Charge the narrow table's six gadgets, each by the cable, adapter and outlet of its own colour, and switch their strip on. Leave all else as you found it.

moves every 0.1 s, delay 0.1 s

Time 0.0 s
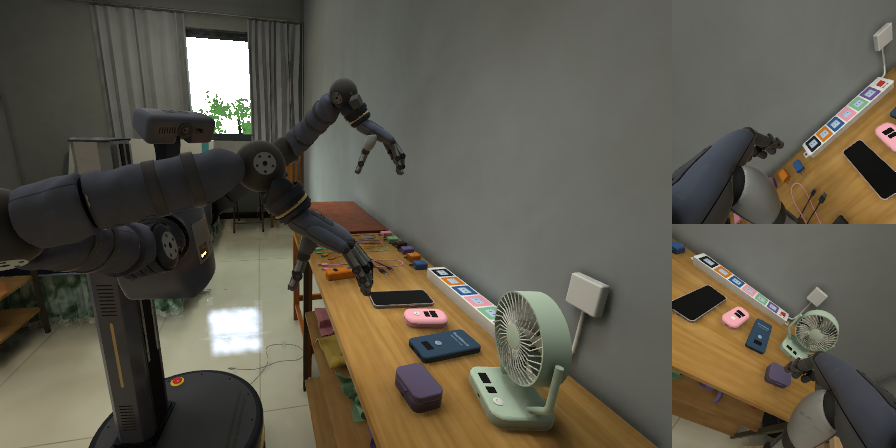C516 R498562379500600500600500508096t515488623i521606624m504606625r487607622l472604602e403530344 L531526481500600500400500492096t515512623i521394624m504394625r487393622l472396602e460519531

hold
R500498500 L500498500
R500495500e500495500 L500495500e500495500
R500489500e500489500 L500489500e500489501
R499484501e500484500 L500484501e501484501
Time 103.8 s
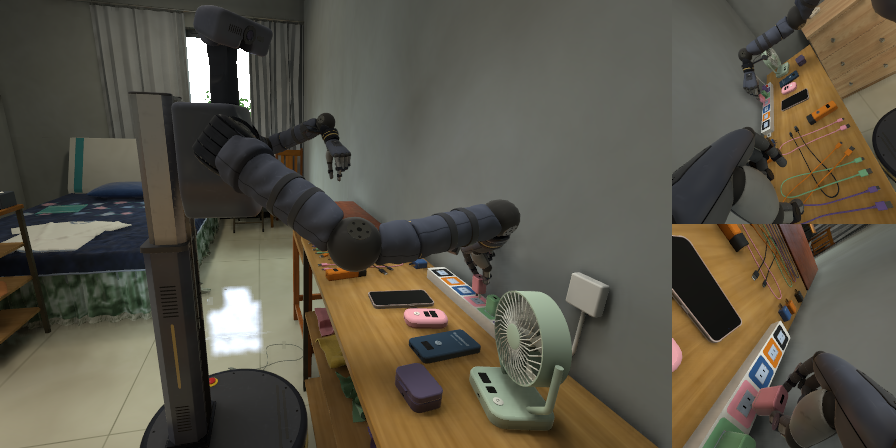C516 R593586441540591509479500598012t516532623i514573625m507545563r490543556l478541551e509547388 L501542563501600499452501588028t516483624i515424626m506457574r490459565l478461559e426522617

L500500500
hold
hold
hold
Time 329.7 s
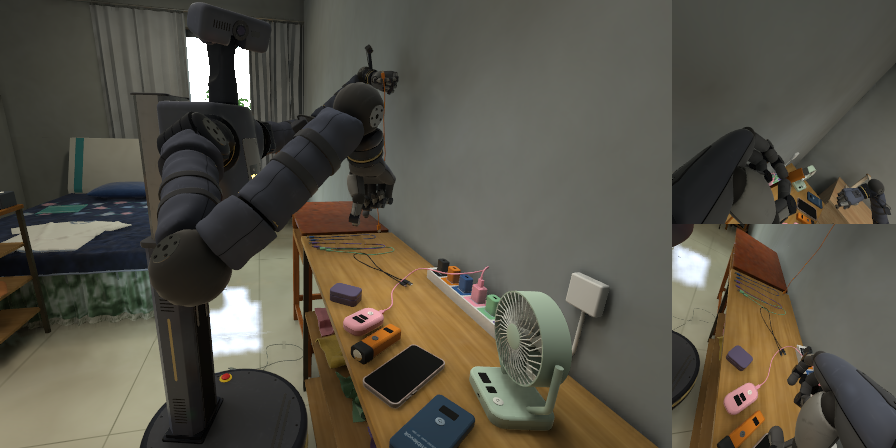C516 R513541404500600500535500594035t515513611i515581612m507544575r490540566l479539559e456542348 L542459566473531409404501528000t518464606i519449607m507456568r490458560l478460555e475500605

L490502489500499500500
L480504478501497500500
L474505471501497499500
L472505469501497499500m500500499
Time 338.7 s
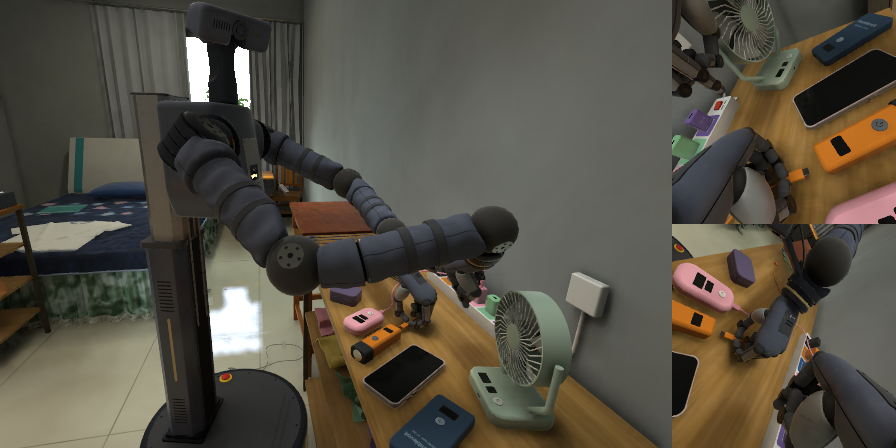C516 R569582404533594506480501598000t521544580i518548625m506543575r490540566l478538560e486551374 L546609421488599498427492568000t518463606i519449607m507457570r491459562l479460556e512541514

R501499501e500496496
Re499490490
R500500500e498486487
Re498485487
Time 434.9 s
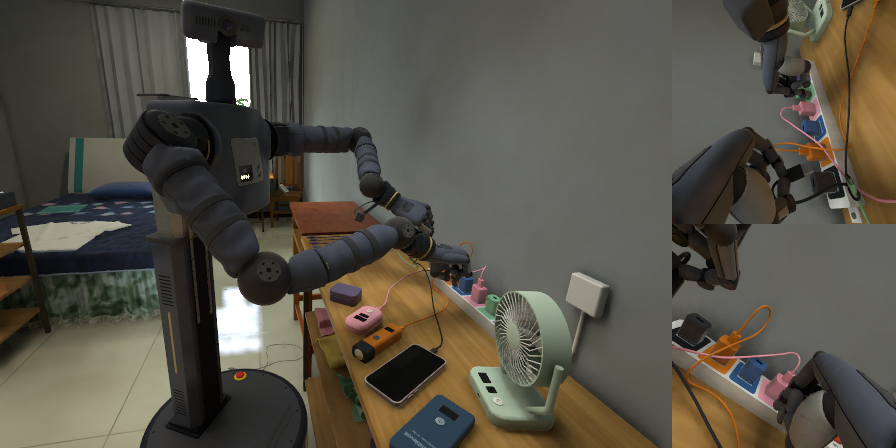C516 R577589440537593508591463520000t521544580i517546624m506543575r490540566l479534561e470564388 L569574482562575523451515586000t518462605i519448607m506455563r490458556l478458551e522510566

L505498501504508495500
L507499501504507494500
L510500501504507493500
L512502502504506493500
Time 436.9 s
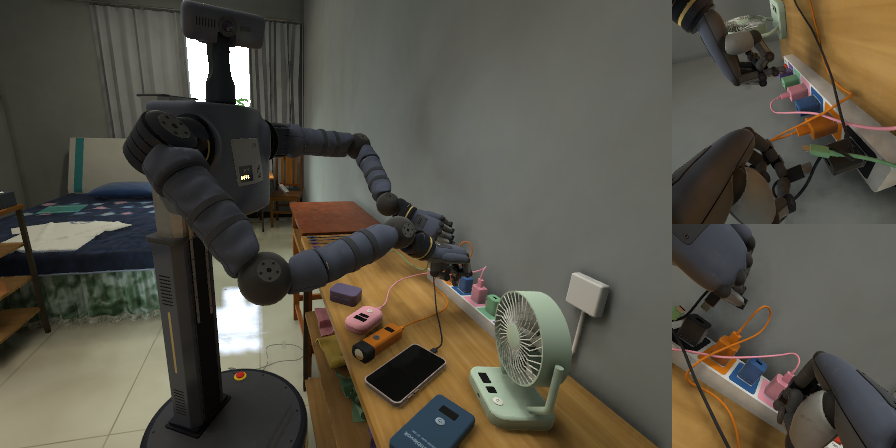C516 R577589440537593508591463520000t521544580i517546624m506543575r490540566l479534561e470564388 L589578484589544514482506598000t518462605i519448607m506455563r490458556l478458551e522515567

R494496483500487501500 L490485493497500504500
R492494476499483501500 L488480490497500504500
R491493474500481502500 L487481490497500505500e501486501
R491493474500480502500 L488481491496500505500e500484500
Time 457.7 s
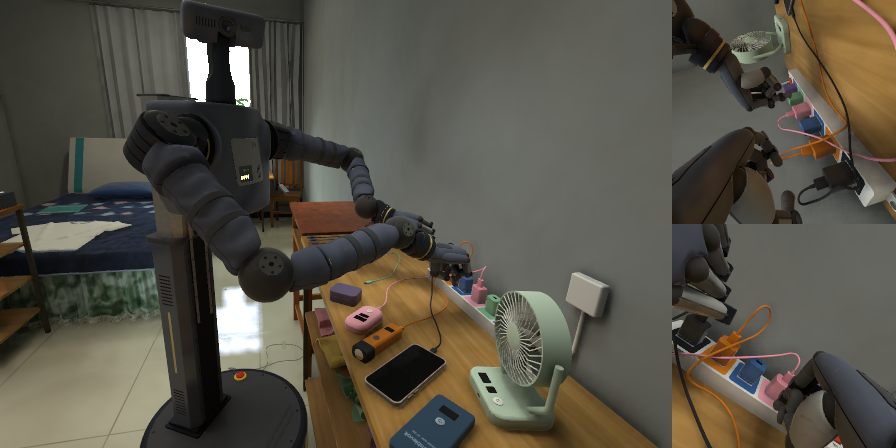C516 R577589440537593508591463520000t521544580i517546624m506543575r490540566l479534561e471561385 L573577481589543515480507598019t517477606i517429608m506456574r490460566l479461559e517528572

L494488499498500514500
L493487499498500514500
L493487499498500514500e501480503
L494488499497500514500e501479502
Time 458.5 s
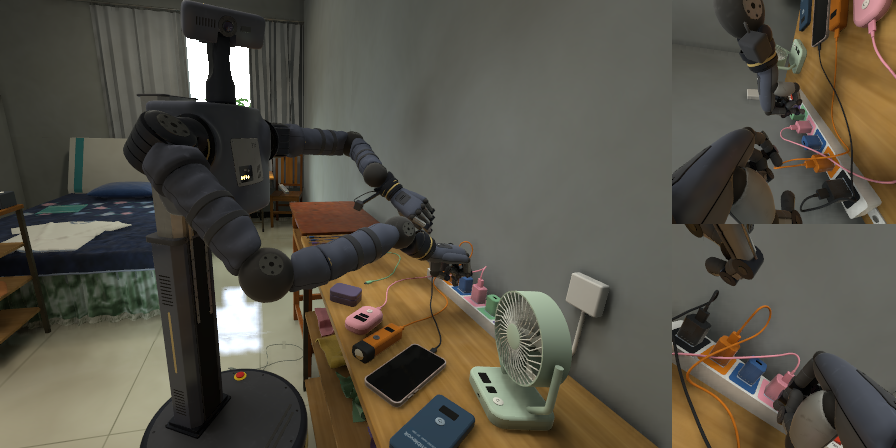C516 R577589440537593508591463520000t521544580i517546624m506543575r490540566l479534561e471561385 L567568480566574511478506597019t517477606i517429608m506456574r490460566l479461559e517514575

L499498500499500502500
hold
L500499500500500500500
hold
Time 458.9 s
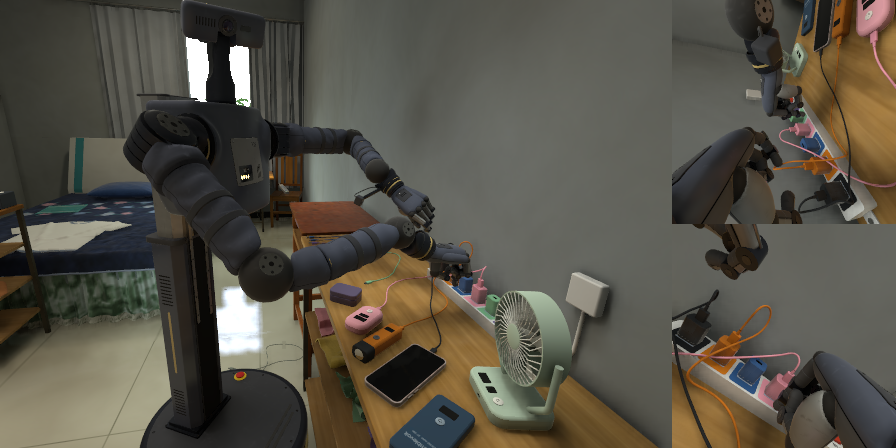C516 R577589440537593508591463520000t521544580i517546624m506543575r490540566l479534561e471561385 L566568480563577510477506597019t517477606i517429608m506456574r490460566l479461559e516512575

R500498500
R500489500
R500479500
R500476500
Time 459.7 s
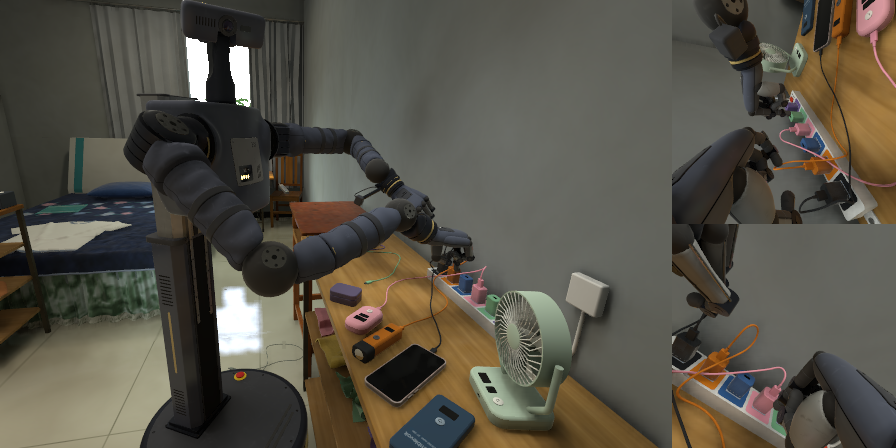C516 R577579440536593508591463520000t521544580i517546624m506543575r490540566l479534561e473558384 L566567480563577510477505597019t517477606i517429608m506456574r490460566l479461559e517512575

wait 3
Rt500500502i499504501
Rt499499515i498519504m500501511
Rt497483537i499538505m499514534l500501499
Rt495455542i503549502m499544548l500502499
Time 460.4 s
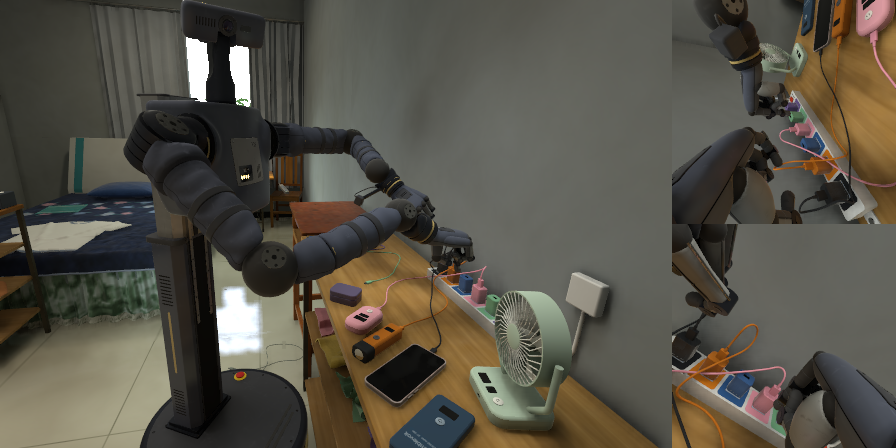C516 R577579440537593508591463520000t521544588i516554626m506543581r490540566l479534561e473558384 L566567480563577510477505597019t517477606i517429608m506456574r490460566l479461559e517512575

Rt495448528i507543497m499558538l500503499
Rt497459508i506526496m500545517l500502500
Rt499480498i505515496m502527502
Rl500501500
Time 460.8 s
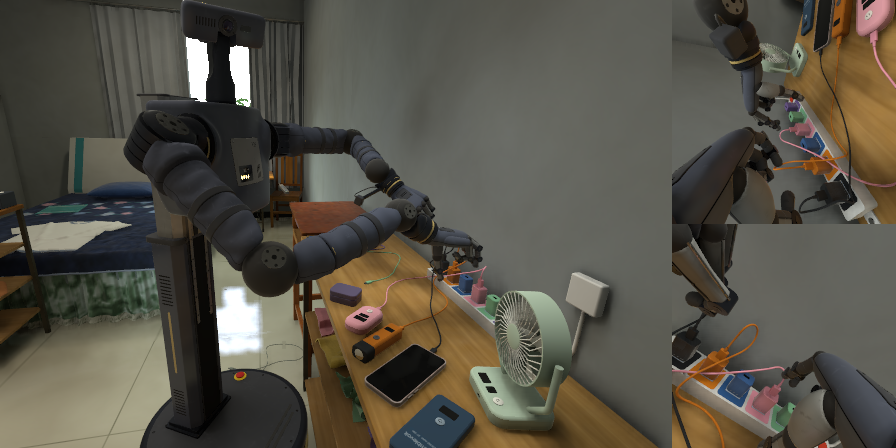C516 R577579440537593508591463520086t515495625i522598627m505596626r490540566l479537560e473558384 L566567480563577510477505597019t517477606i517429608m506456574r490460566l479461559e517512575

hold
Rl500501500
R491500502t500508501i500496500m500491500l500501500 L496496505500501503500
R477500506t500509501i500496500m500489500 L488489513501502508500
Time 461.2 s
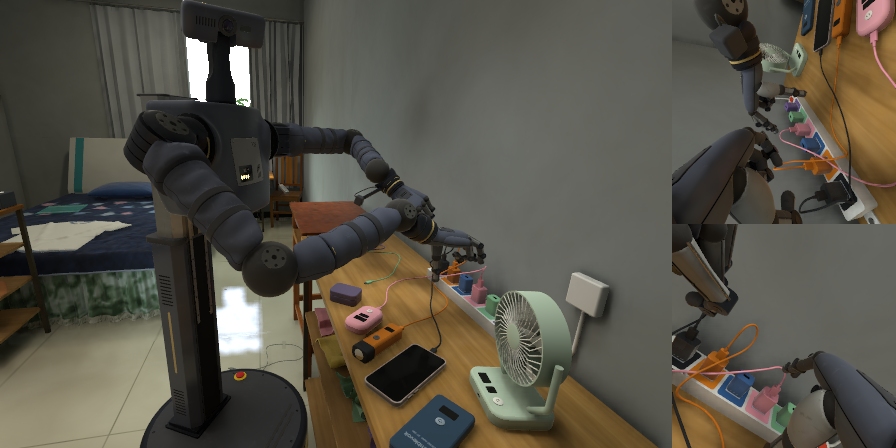C516 R577579440537593508591463520096t515488623i524604625m506606625r490540566l479538560e473558384 L566567480563577510477505597019t517477606i517429608m506456574r490460566l479461559e517512575

R467499508t500508501i500497500m500495500 L479482520501504513500
R466499509t500504500i500501499m500496500 L474477525501505516500
R475499506t500502500i500503498 L473476527501505518500
R489500503t500501500i500506498m500499500 L473476526500506519500
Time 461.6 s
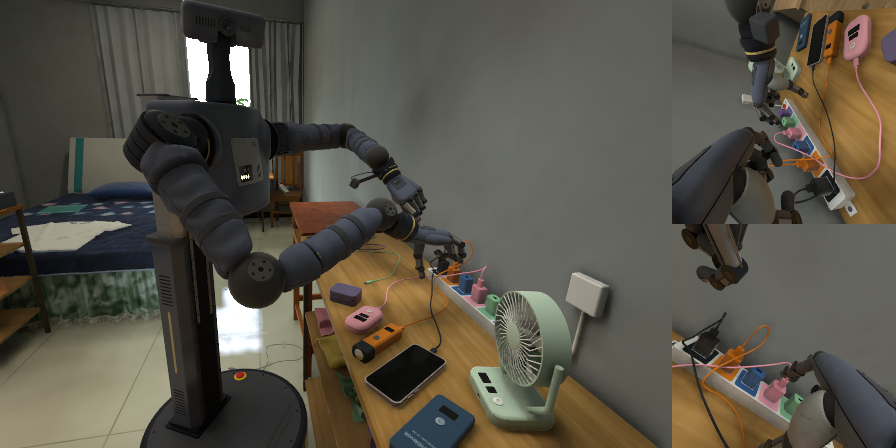C516 R565579443537593508591462520084t515497624i523595627m506598625r490540566l478539560e467563381 L558561488550586508482501598019t517477606i517429608m506456574r490460566l479461559e510505583

Rt500513501i500502499m500494500r500500499l501501499 L473477526500507519500
Rt500501500i501506498m500499500r500500501l500501500 L473476526500507518500
R500500500t500499500i501504498r500500501 L473476527499507518500
Ri501505498r500500501 L473476527499507518500
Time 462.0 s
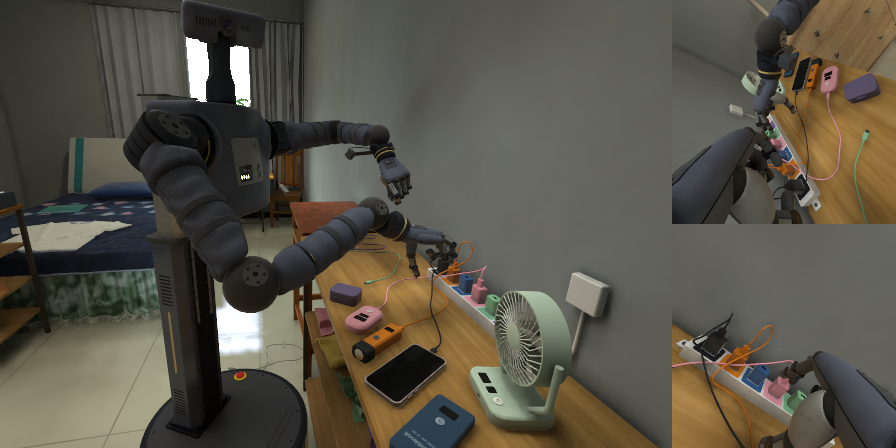C516 R562579444537593508591463520073t515505625i523594628m506592625r490540566l479539559e466564381 L546551499527596505491498600019t517477606i517429608m506456574r490460566l479461559e499503592

Ri500504498 L475478525499506517500
Ri500504498m500501500 L480482520499505514500
Ri500504498 L487488513499503510500
Rt500507501i500505499m500497500r500500499 L494495506
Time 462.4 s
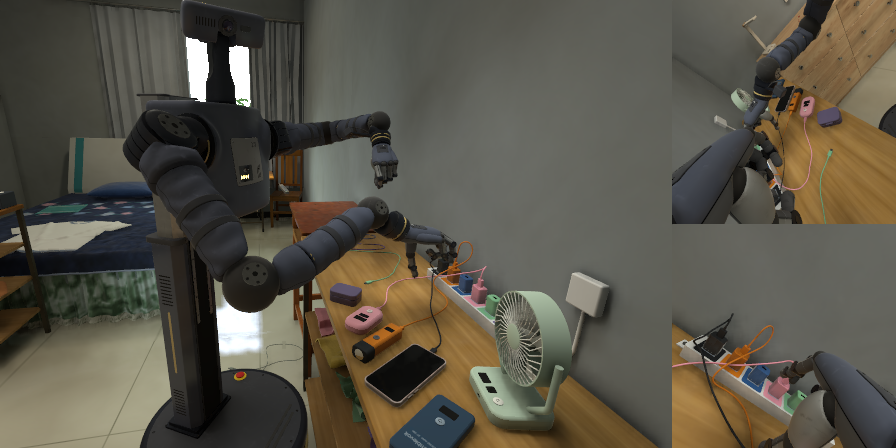C516 R562579444537593508591463520080t515499625i523595627m506594625r490540567l478539560e466564381 L534542509505600500500500600019t517477606i517429608m506456574r490460566l479461559e491505597

Rt501522500i500498500m500489499r500500497l501500498
Rt502535497i499490501m500483498l501500497
Rt500493499i500504498m500504500r500500501l501500500
Ri501509497r500500502 B500500504
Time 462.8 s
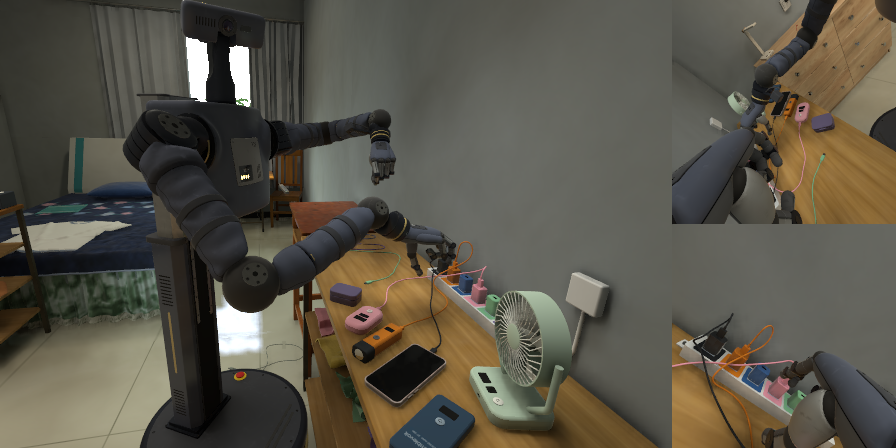C516 R562579444536593508591463520045t516524624i522587629m506582624r490540564l479540558e466564381 L533541510500600500502500600019t517477606i517429608m506456574r490460566l479461559e491505597

B500500514
B500500528
R500500502 L500500502 B500500543
B500500555
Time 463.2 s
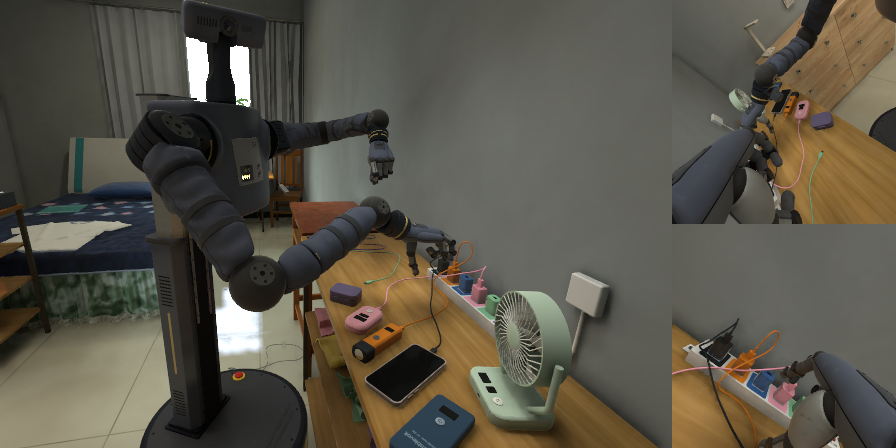C516 R564579451536593510589463525080t515500624i523595627m506595625r490540566l479539559e473564385 L531541516500600500496500600019t517477606i517429608m506456574r490460566l479461559e482505602

Rt500506501i500506499m500497501 B500500564
R499499501t500519501i500499500m500490500r500500497l500500498 L499500501 B500500570
Rt501531499i499492502m500485499 B500500574
R500499501i499488502r500500497l500500497 B500500574
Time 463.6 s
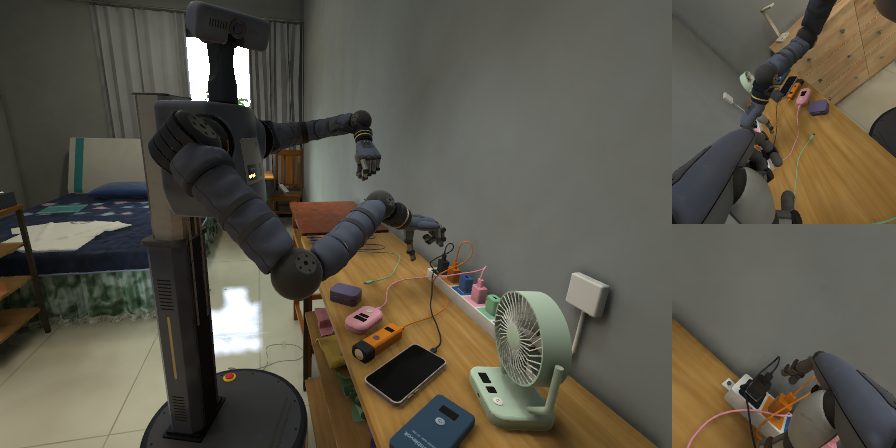C516 R566579481533593517583463541068t515510625i523597627m506589625r490540565l479540559e491564398 L521541538500600500477500597019t517477606i517429608m506456574r490460566l479461559e454505613

Rt500483499i501500498m500509500r500500502l500500501 B500500570
R500500500t499473500i501505497r500500502 B500500563
B500500554
R500500498r500500501l500500501 B500500543
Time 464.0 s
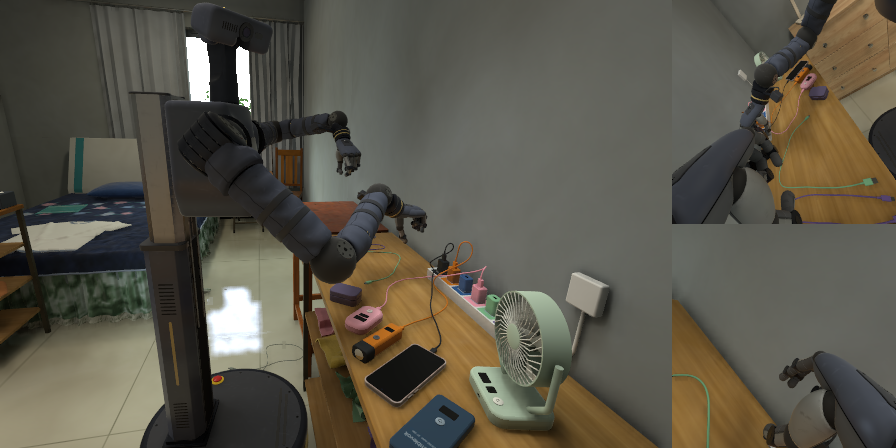C516 R563579508530593522574463556067t515509626i523592626m506591625r490540565l479539558e502564411 L508541556500600500459500591019t517477606i517429608m506456574r490460566l479461559e433505617

B500500529
R501500498 L501500499 B500500514
R501500497 L502500498
hold
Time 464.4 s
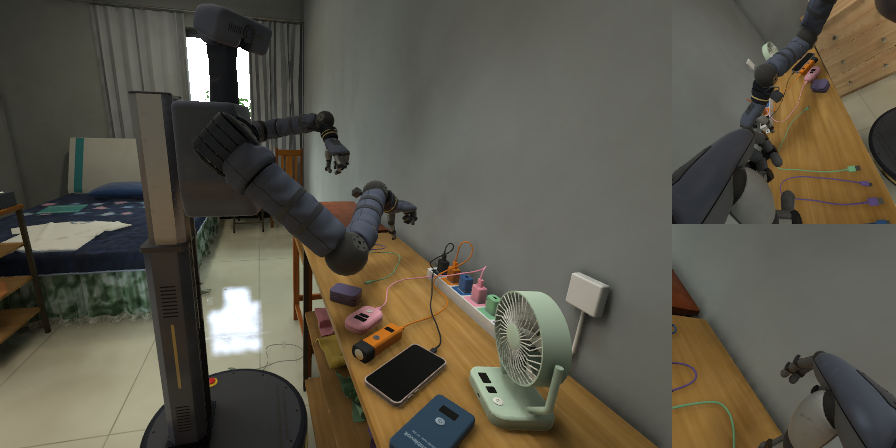C516 R559579522528593525568463563081t515499625i524595625m506595625r490540566l478539559e508564419 L500541564500600500451500587019t517477606i517429608m506456574r490460566l479461559e420505618

R500500499
hold
hold
R498501484498496500500
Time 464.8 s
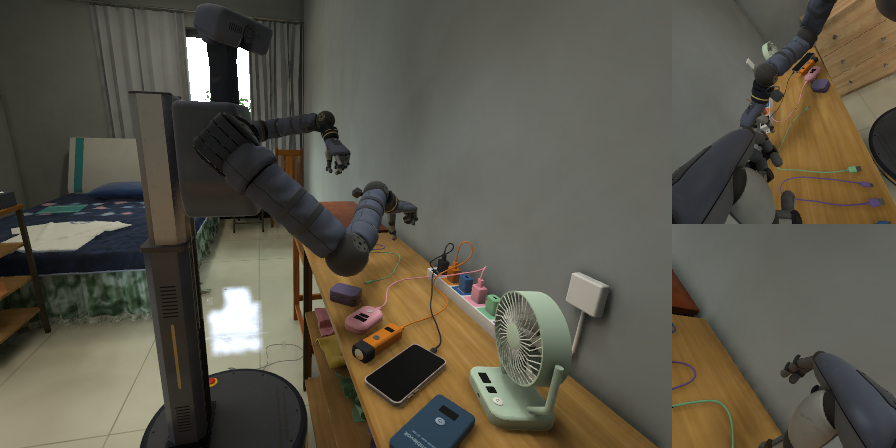C516 R559579521528593525569463562081t515499624i524595625m506595625r490540566l478539559e508564418 L501541564500600500451500587019t517477606i517429608m506456574r490460566l479461559e420505618

R496502466496492499500
R495503453495489499500
R494503449494487500500
R494503447494486500500
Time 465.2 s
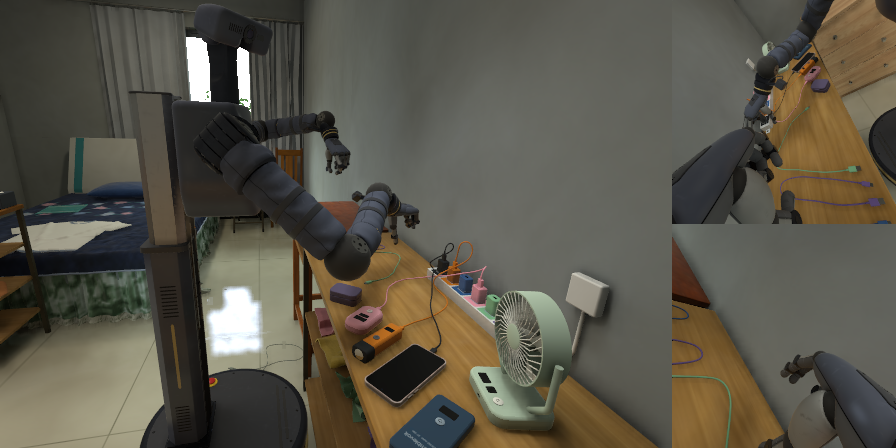C516 R558580509526594523562465571081t515499624i524595625m506595625r490540566l478539559e507561405 L501541564500600500451500587019t517477606i517429608m506456574r490460566l479461559e420505618

R494503448494486500500
R494504448494486500500
R494504447494486500500
R494503447494487500500
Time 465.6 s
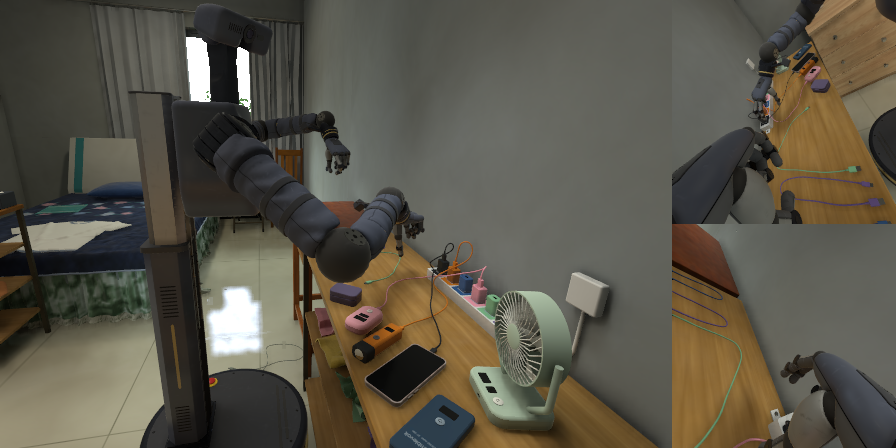C516 R556582487523595520545472585081t515499624i524595625m506595625r490540566l478539559e504550383 L501541564500600500451500587019t517477606i517429608m506456574r490460566l479461559e420505618

R494504447495487501500
R494504448495486501500
R494504448495486501500
R494504448495486501500
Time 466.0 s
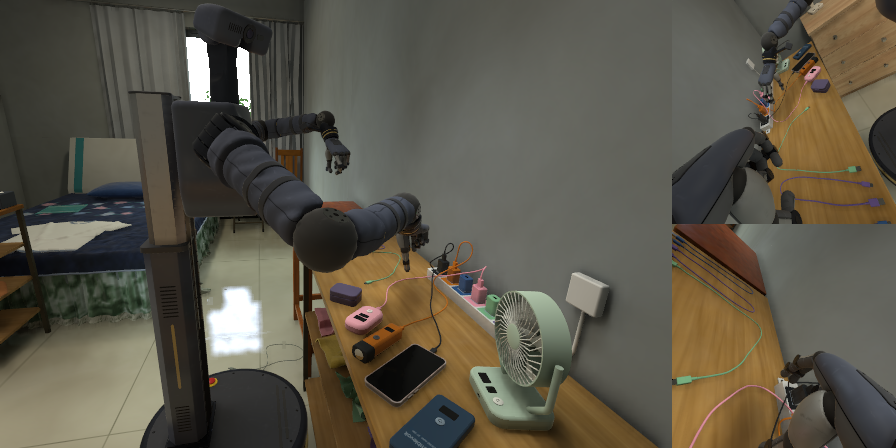C516 R553583461519597516525480595081t515499624i524595625m506595625r490540566l478539559e494535364 L501541564500600500451500587019t517477606i517429608m506456574r490460566l479461559e420505618

R494504448495486501500
R494503448495486501500
R493504448495486501500
R494504448495486501500e486485488
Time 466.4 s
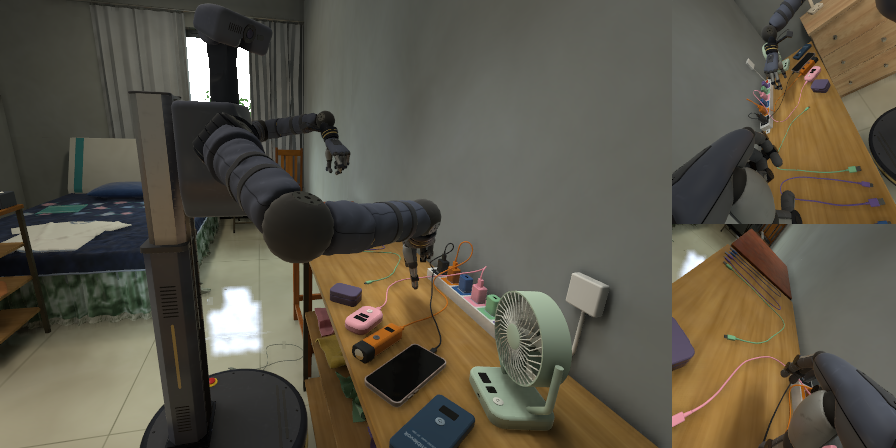C516 R550585438515598512506487599081t515499624i524595625m506595625r490540566l478539559e485529356 L501541564500600500451500587019t517477606i517429608m506456574r490460566l479461559e420505618

R494504448495485501500
R494503448495485501500
R494504448495486501500
R494504448495486502500
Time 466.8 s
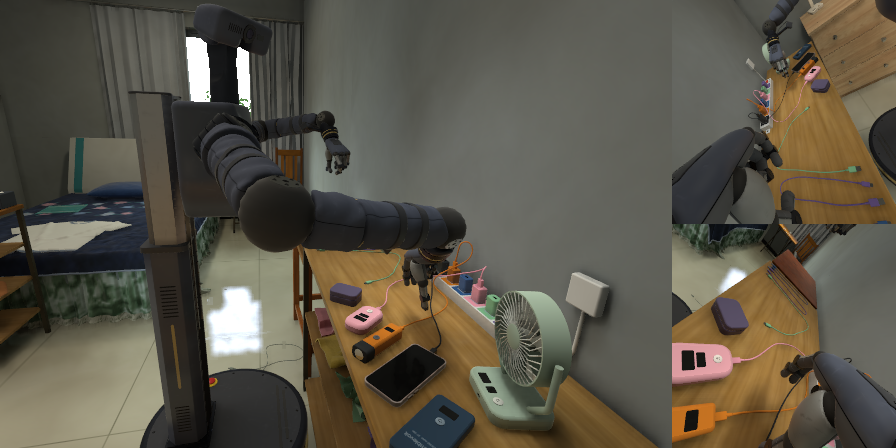C516 R548586419513599509487493599081t515499624i524595625m506595625r490540566l478539559e481525353 L501541564500600500451500587019t517477606i517429608m506456574r490460566l479461559e420505618

R494504448496486502500
R494504448496486502500
R494504448496486502500
R494504448496486502500
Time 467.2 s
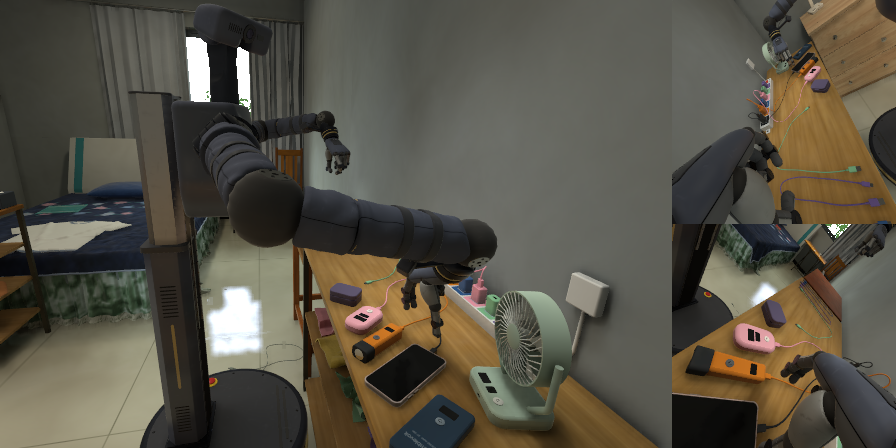C516 R545588393508600505465498594081t515499624i524595625m506595625r490540566l478539559e479523352 L501541564500600500451500587019t517477606i517429608m506456574r490460566l479461559e420505618

R494504448495486502500
R495504448495486502500
R495504448496485503500
R494505449496486503500e513503507
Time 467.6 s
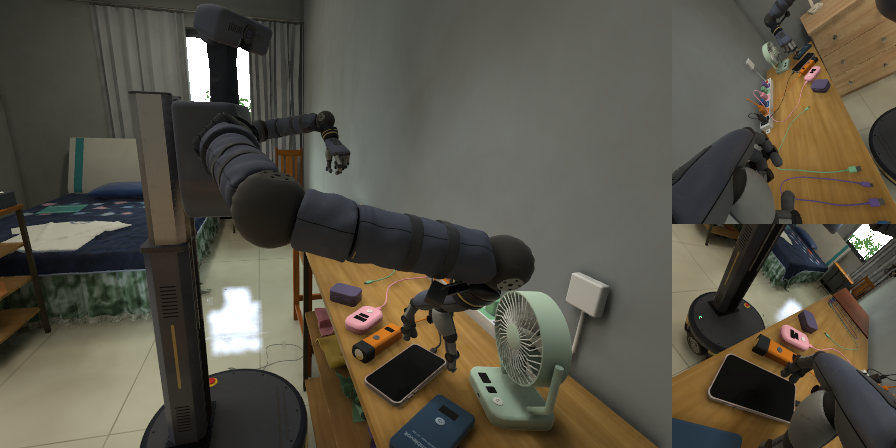C516 R543590373506600502449501586081t515499624i524595625m506595625r490540566l478539559e481524352 L501541564500600500451500587019t517477606i517429608m506456574r490460566l479461559e420505618

R495506453496487502500e514501507
R497510465497490502500e513505509
R498514480498494501500
R499511492
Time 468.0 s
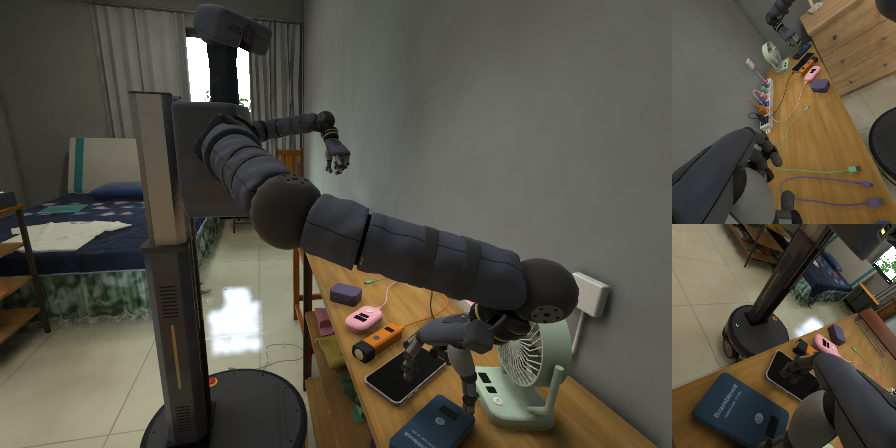C516 R540592354502600499434502575081t515499624i524595625m506595625r490540566l478539559e486526355 L501541564500600500451500587019t517477606i517429608m506456574r490460566l479461559e420505618

hold
R500501500
hold
R501502500
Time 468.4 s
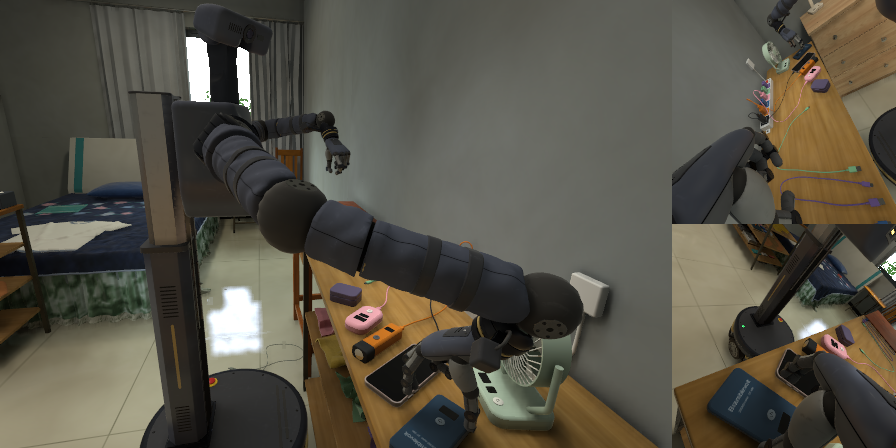C516 R540595352502600498432503574081t515499624i524595625m506595625r490540566l478539559e487527356 L501541564500600500451500587019t517477606i517429608m506456574r490460566l479461559e420505618

R500512499499501500500
R499523498
R499525498
R499520499
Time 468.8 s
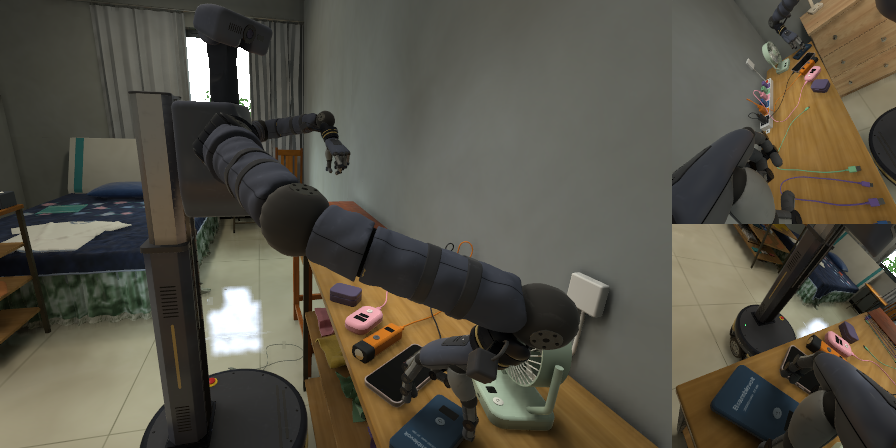C516 R540600351502600497433503574081t515499624i524595625m506595625r490540566l478539559e488529358 L501541564500600500451500587019t517477606i517429608m506456574r490460566l479461559e420505618

R500511500499500500500
hold
hold
hold
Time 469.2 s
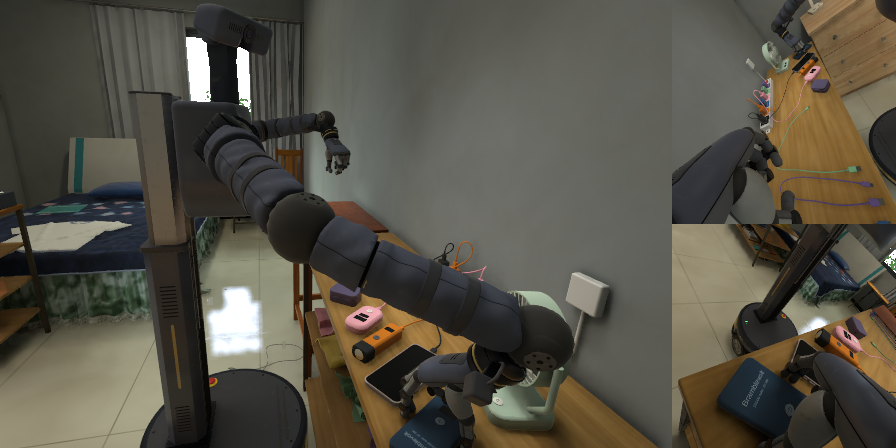C516 R540605351502600496433504574081t515499624i524595625m506595625r490540566l478539559e489532359 L501541564500600500451500587019t517477606i517429608m506456574r490460566l479461559e420505618

Rt500504500i500495500m500496500
Rm500495500
Rt500504500i500495500m500495500
Rt500504500i500495500m500495500
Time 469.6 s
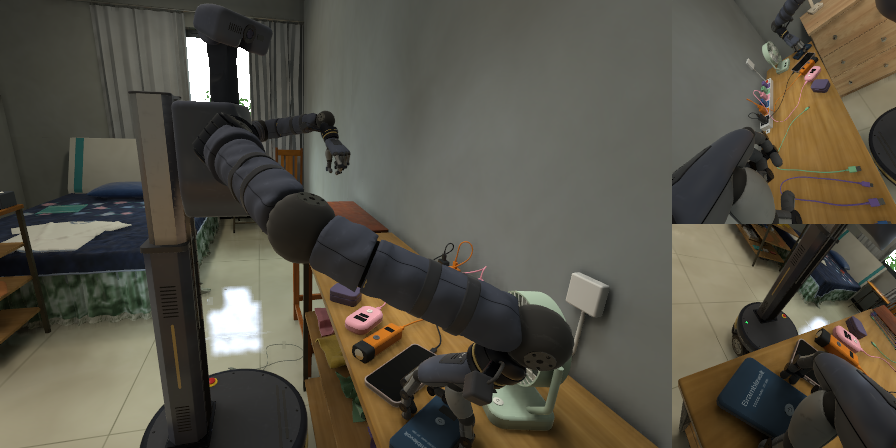C516 R540606351502600496433504574075t515501625i524591625m506592625r490540566l478539559e489532359 L501541564500600500451500587019t517477606i517429608m506456574r490460566l479461559e420505618

Rt500504500i500494500m500495500
Rt500504500i500494500m500495500
Rt500504500i500499500m500495500
Rt500499500i500499500m500499500
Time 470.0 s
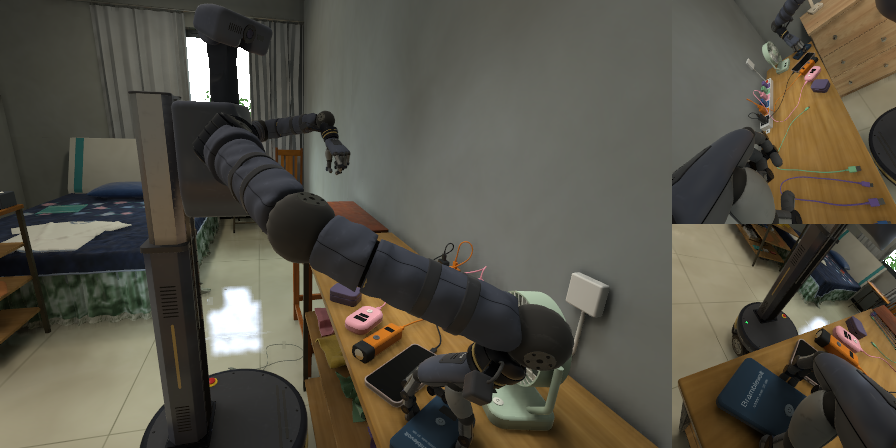C516 R540605351502600496433504574065t515505624i524586625m506586625r490540566l478539559e489532359 L501541564500600500451500587019t517477606i517429608m506456574r490460566l479461559e420505618

Rt500512500i500494500m500495499r500500499l501500499
Rt501525498i499488499m500490498r500500497l501500497
Rt502534495i499484499m500485497
Rr500500497
Rt502533494i499482498m499483497r500500497l500500498
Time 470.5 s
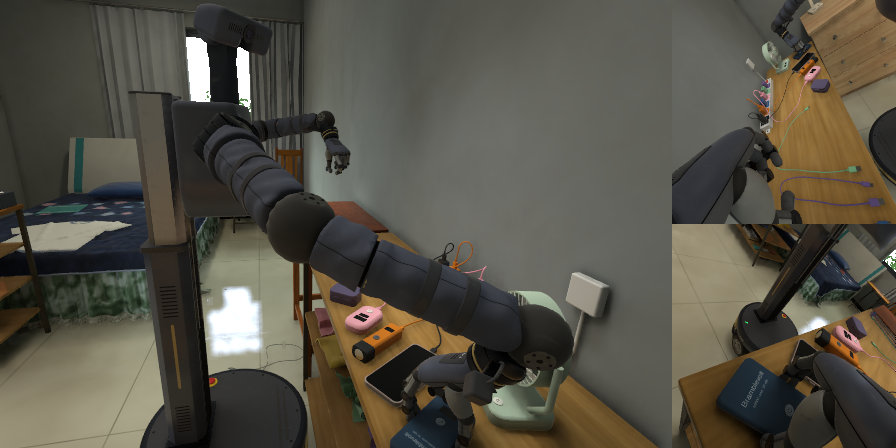C516 R540606351502600496433504574062t515508624i524585625m507585625r490540563l479539557e489532359 L501541564500600500451500587019t517477606i517429608m506456574r490460566l479461559e420505618

Rl500500498
R500499500r500500497l500500498
R500495500r500500497l501501498
R500489500
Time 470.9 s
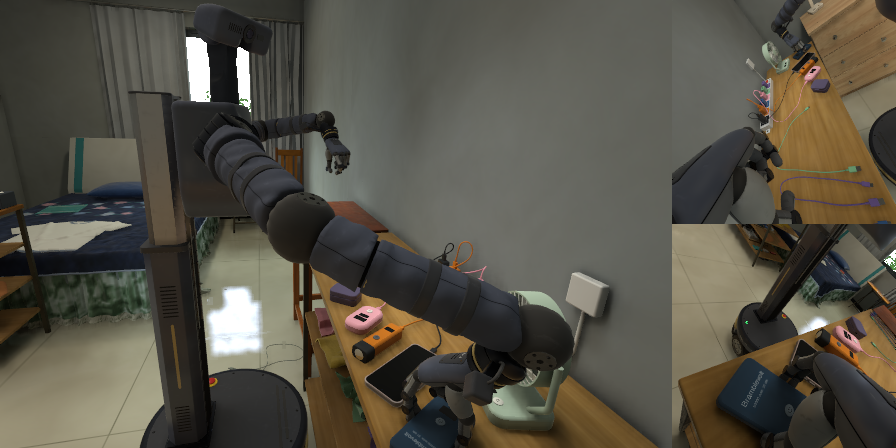C516 R540605351502600496433504574062t515508624i524584625m506585625r490540560l479540554e489532359 L501541564500600500451500587019t517477606i517429608m506456574r490460566l479461559e420505618

R500482500r500501498l500501498
R499479500
R499485501
Ri498482498r500501499l500501498
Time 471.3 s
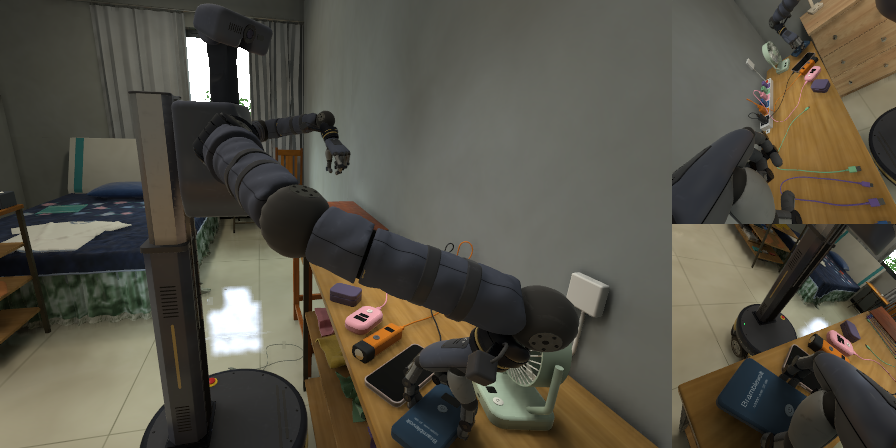C516 R540598351502600496433504574062t515508624i524584625m506585625r490541558l479541552e487528357 L501541564500600500451500587019t517477606i517429608m506456574r490460566l479461559e420505618

R500499500
hold
R500498501t503533495m500484497r499501499
R499490504
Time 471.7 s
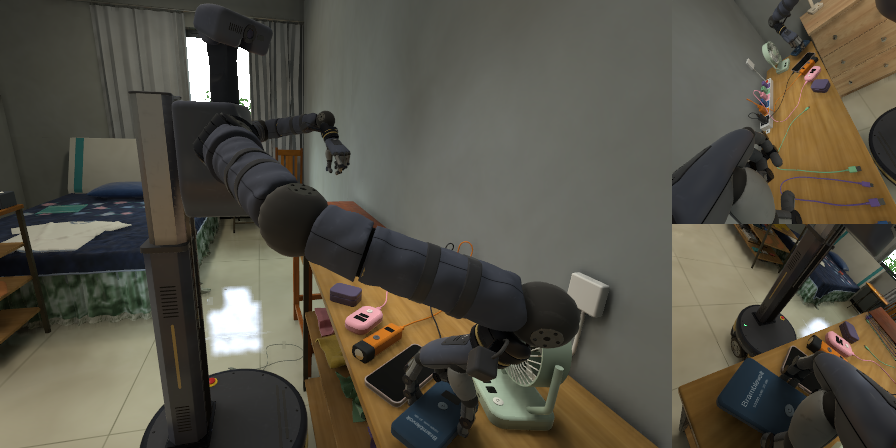C516 R540598351502600496433504574062t515508624i523585625m506585625r490541557l478542551e487528357 L501541564500600500451500587019t517477606i517429608m506456574r490460566l479461559e420505618

R498482509500501500500
R496482524501502500500
R492487540501503500500
R490491549500503500500
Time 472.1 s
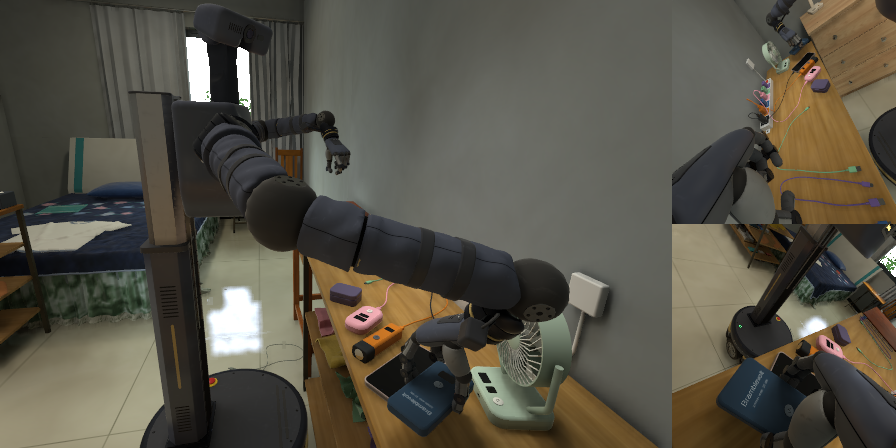C516 R539592358502600497434503575062t516507624i523584625m506584625r490542556l478542551e484526354 L501541564500600500451500587019t517477606i517429608m506456574r490460566l479461559e420505618

R489492552500503500500
R489492554501503500500
R490493554502504500500t501533494r500501499
R490494553501504501500e499496499
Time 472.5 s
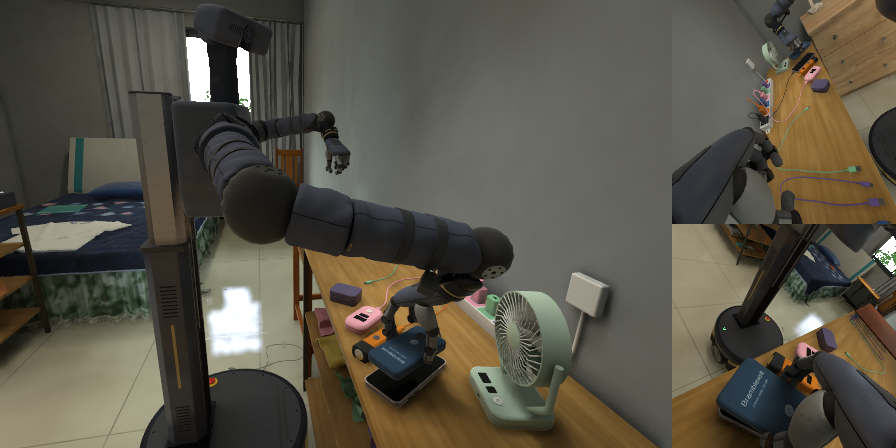C516 R533589383502600497438504579062t516507624i523584625m506584625r490542556l478542551e477522350 L501541564500600500451500587019t517477606i517429608m506456574r490460566l479461559e420505618

R490495553501504501500
R490495554501504500500
R489496554501503500500
R489496553501503500500
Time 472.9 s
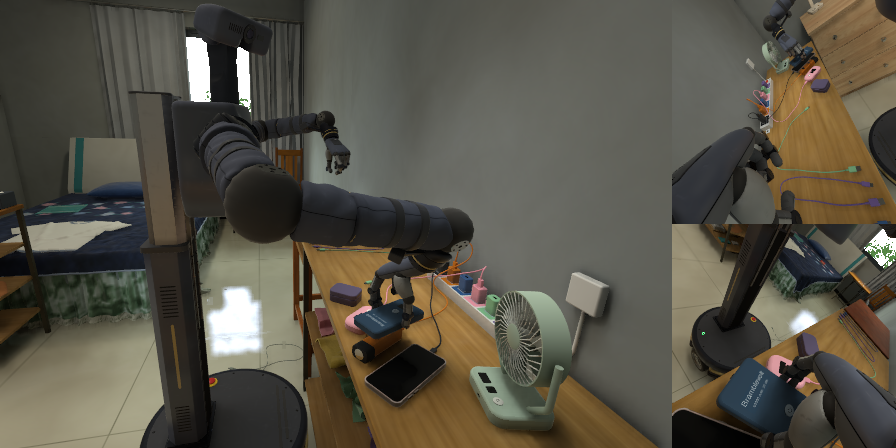C516 R529587403501600497442503582062t515508624i523584625m506585625r490543556l478542550e478522351 L501541564500600500451500587019t517477606i517429608m506456574r490460566l479461559e421505618

R490497553501504500500
R490498553501504500500
R490498553501503500500
R490499553501503500500e520513515
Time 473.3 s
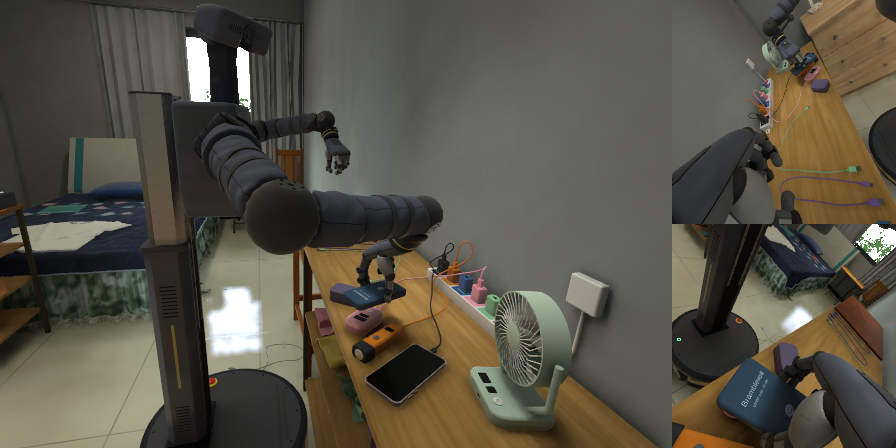C516 R525586426501600498447502584062t515508624i523584625m506585625r490543556l478542550e483527354 L501541564500600500451500587019t517477606i517429608m506456574r490460566l479461559e420505618

R490500553501503500500
R490501553501504500500
R489503553501504500500
R489504553501503500500
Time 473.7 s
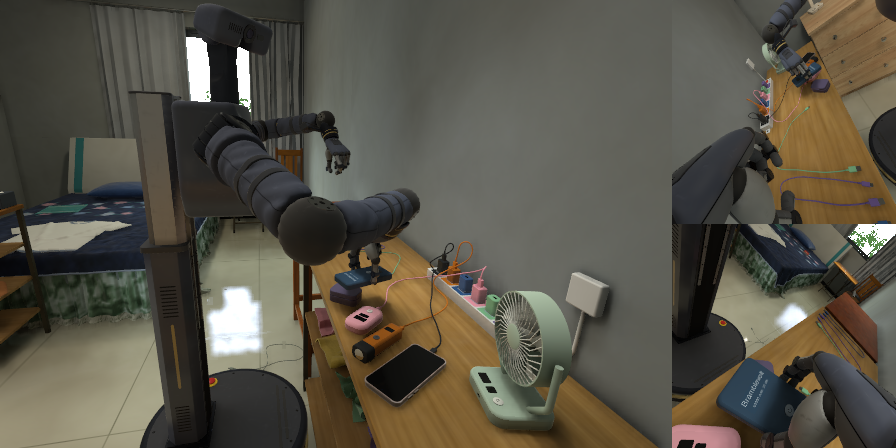C516 R519587451500600498451502587062t515508624i523584625m506585625r490543556l478542550e495536365 L501541564500600500451500587019t517477606i517429608m506456574r490460566l479461559e420505618

R490504553501503500500
R490504553501504500500
R489505552501504500500e522516535
R490506552501503500500e521515538
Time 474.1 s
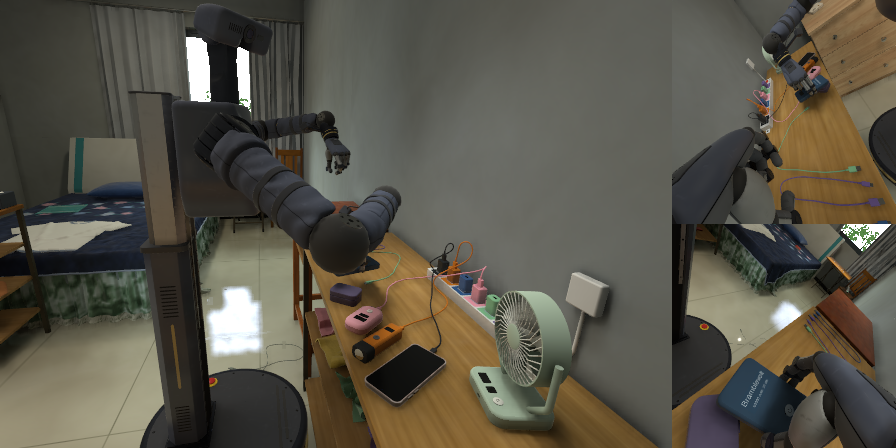C516 R515590474500600499456501590062t515508624i523584625m506585625r490543556l478542550e505544379 L501541564500600500451500587019t517477606i517429608m506456574r490460566l479461559e420505618

R490507552501503500500e518516541
R490507552501503500500e515516543
R490509550501503500500e512515543
R491513544501503499500e508514538
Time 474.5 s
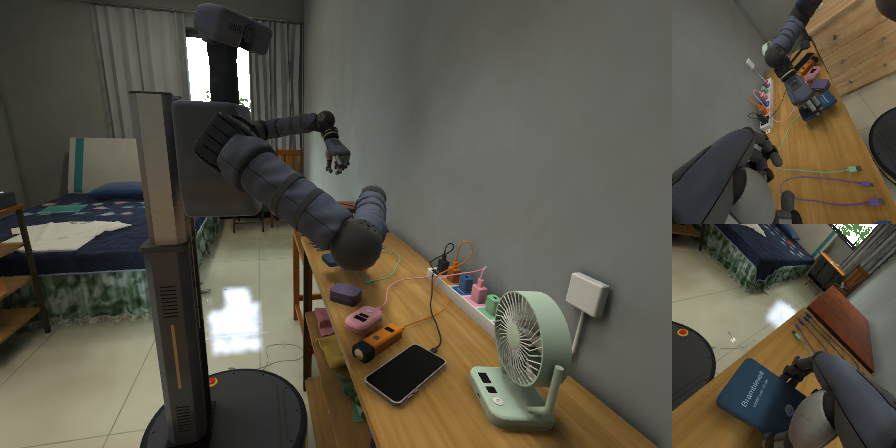C516 R511593494499600499459500591062t515508624i523584625m506585625r490543556l478542550e510549393 L501541564500600500451500587019t517477606i517429608m506456574r490460566l479461559e420505618

R492517534501503499500
R496519518
R499518506
R500512500500500500500
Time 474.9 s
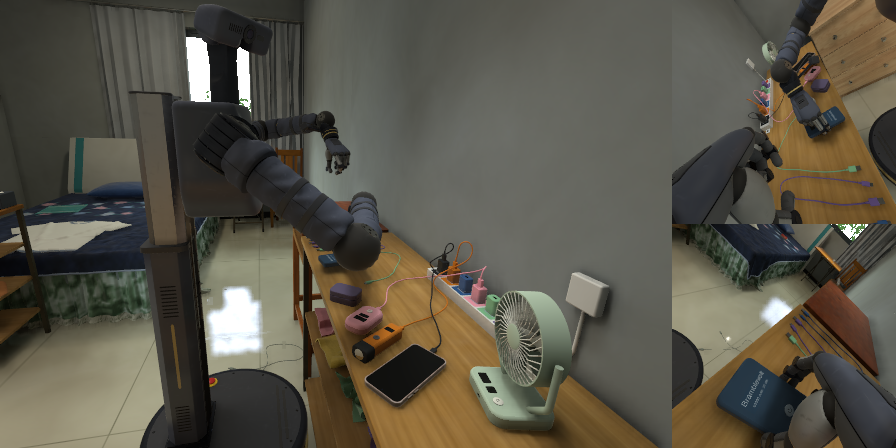C516 R508600506500600500462500593062t515508624i523584625m506585625r490543556l478542550e512555406 L501541564500600500451500587019t517477606i517429608m506456574r490460566l479461559e420505618

hold
hold
hold
R500502499
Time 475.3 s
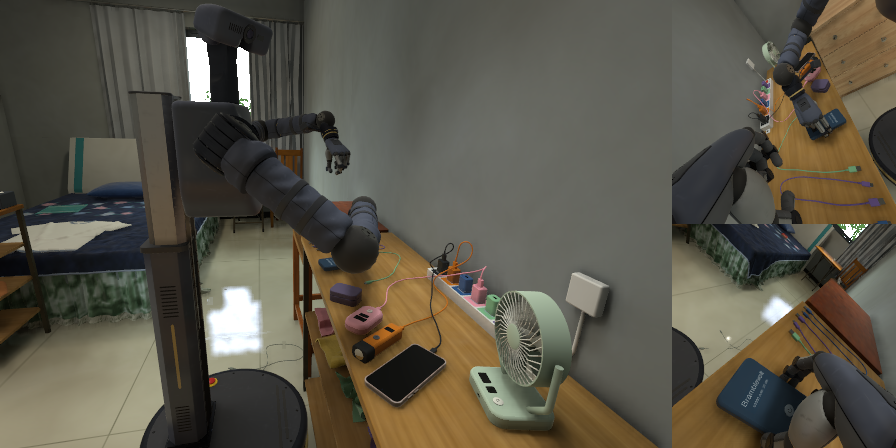C516 R508603506500600500462500593062t515508624i523584625m506585625r490543556l478542550e511556406 L501541564500600500451500587019t517477606i517429608m506456574r490460566l479461559e420505618

R500505499
R499506499
R499505500
R499503500
